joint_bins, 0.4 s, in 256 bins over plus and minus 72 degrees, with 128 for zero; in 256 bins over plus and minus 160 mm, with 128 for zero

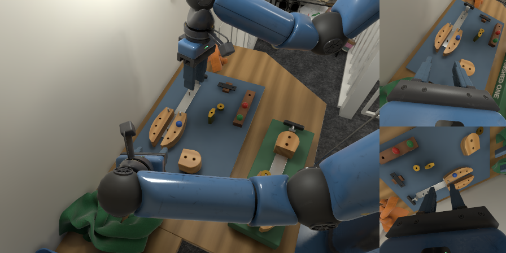R joints -25 28 92 9 -112 42, 540 36 170, 5 19 -98, 21 96 19, 35. L joints 23 18 85 46 -100 97, 565 248 110, 25 -66 -70, -94 -35 -1, 52. Torso joints 803. Base. Camera 320 488 672, 28 -51 -82, -91 -40 -6

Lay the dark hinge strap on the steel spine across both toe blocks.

126 121 134 114 128 61 94 128 128 128 128 128 128 140 128 128 128 128
